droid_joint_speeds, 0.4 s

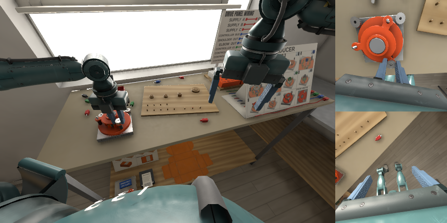R joints 116 30 -92 101 -66 96 -107, 408 -86 219, 0 0 -100, 0 -100 0, 110. L joints 112 69 -111 123 97 -86 -113, 368 288 80, -1 0 -100, 25 -97 0, 23. Torso joints 392. Base. Camera 109 21 425, 71 19 -68, 26 -97 0

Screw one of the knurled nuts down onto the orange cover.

[0.00, 0.00, 0.00, 0.00, 0.00, 0.00, 0.00, 0.00, -0.04, 0.02, 0.05, 0.00, -0.01, 0.00, -1.97, 0.70, 0.001, 0.000, 0.000, 0.000]
